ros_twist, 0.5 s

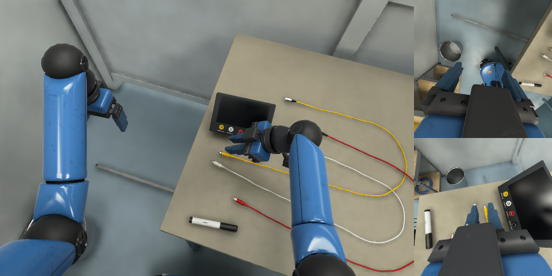R 601 1 94, 6 70 -71, 100 -9 0, 24. L 546 329 200, 0 0 -100, 0 -100 0, 94. Camera 256 -17 875, 41 11 -91, 23 -97 -1

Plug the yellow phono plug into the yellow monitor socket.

right_twist: {linear: {x: 0.000, y: 0.000, z: -0.069}, angular: {x: 0.00, y: 0.00, z: 0.00}}
right_gripper: {position: 0.024}
left_twist: {linear: {x: 0.001, y: 0.000, z: -0.069}, angular: {x: 0.00, y: 0.00, z: 0.00}}
left_gripper: {position: 0.094}
